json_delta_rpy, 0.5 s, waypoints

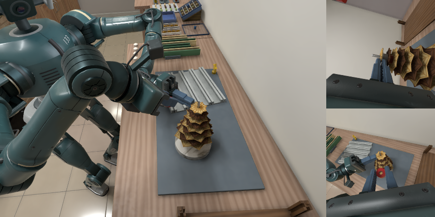R 581 -93 334, 36 62 -70, 87 -49 1, 23. L 608 22 223, 96 -28 0, 0 -1 -100, 3. Base. Camera 701 -381 635, -29 62 -73, 92 39 -4

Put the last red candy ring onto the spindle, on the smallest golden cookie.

{"right": {"position": {"x": 13.8, "y": 26.9, "z": -14.2}, "grip": 0.18}, "left": {"position": {"x": -4.6, "y": 1.7, "z": 0.2}, "grip": 0.10}, "base": {"forward": 0.0, "left": 0.1, "turn_left": 0.0}}
